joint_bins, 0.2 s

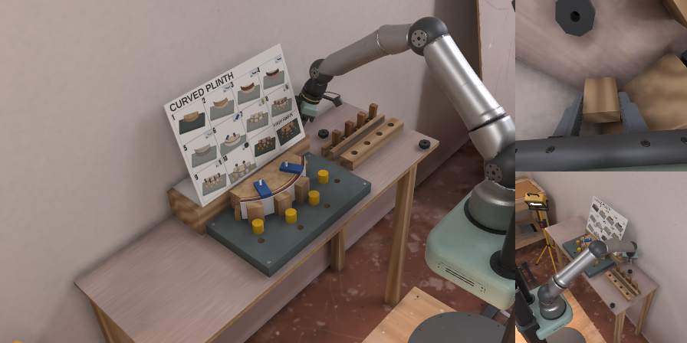R joints 15 48 22 82 1 37 -48, 706 46 899, 27 27 -93, -71 70 0, 43. Torso joints 506. Base. Camera -337 1166 1958, 58 -52 -63, -71 -70 -7

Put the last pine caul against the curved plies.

127 128 127 127 128 129 129 8 128 128 128 128
